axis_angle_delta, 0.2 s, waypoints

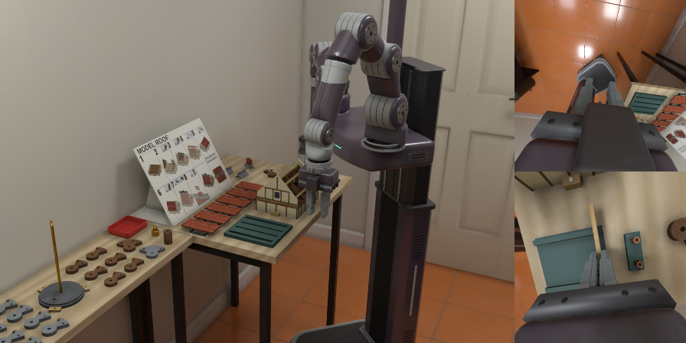R 37 -438 31, 29 28 -92, 71 -71 0, 7. L 330 344 259, -3 -2 -100, 68 -73 -1, 28. Base. Camera 916 1660 948, -28 -88 -37, -95 30 0

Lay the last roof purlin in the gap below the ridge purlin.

right position: 1.8 -0.3 3.4; rotation: 0.74 0.01 -0.68 2.2; gripper: 0.0
left position: 0.0 0.0 0.0; rotation: -0.83 0.55 0.01 0.1
base: 0.0 0.0 0.0
